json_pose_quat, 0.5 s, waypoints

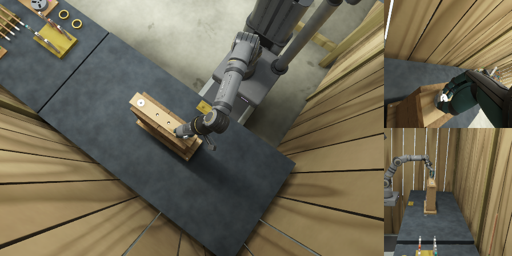R 549 11 334, 0 0 -100, 59 -81 0, 17, tips 12 22 105, 19 51 105, 3 51 106. Base. Camera 662 126 1296, -16 -11 -98, -60 80 0
{"arm": {"position": [0.549, 0.011, 0.334], "rotation": [0.000, -0.950, -0.312, 0.000], "gripper": 0.017, "thumb": [0.012, 0.022, 0.105], "index": [0.019, 0.051, 0.105], "middle": [0.003, 0.051, 0.106]}, "base": [0.000, 0.000, 0.000]}

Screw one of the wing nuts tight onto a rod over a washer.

{"arm": {"position": [0.579, -0.004, 0.335], "gripper": 0.044, "thumb": [0.013, 0.011, 0.105], "index": [0.018, 0.067, 0.106], "middle": [0.003, 0.067, 0.105]}}
